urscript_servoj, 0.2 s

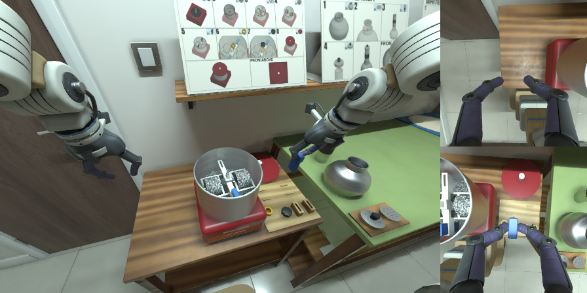R joints 148 56 -120 129 -77 13 -111, 384 -344 315, 37 1 -93, 2 -100 0, 10, tips 0 -15 146, 0 12 146. L joints 143 14 -121 106 -62 29 -90, 420 163 326, 24 2 -97, 3 -100 -2, 35, tips 0 26 146, 0 -26 147. Torso joints 434. Base. Head -14 38. Camera 111 -22 616, 76 -19 -62, -24 -97 0
servoj([2.5766, 0.9749, -2.0991, 2.2556, -1.3413, 0.2225, -1.9438]) # right
rq_move(234) # right
set_thumb([0.000, -0.015, 0.146]) # right
set_index([0.000, 0.012, 0.146]) # right
servoj([2.4931, 0.2450, -2.1122, 1.8414, -1.0798, 0.4990, -1.5754]) # left
rq_move(183) # left
set_thumb([0.000, 0.026, 0.146]) # left
set_index([0.000, -0.026, 0.147]) # left
set_torso([0.434])
set_base([0.000, 0.000, 0.0000])
set_head([-0.2447, 0.6626])

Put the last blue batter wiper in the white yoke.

servoj([2.5769, 0.7839, -2.0782, 2.1666, -1.2632, 0.2758, -1.8477]) # right
rq_move(255) # right
set_thumb([0.000, -0.001, 0.140]) # right
set_index([0.000, -0.007, 0.137]) # right
servoj([2.4903, 0.2446, -2.1125, 1.8425, -1.0782, 0.4961, -1.5737]) # left
rq_move(182) # left
set_head([-0.2435, 0.6629])
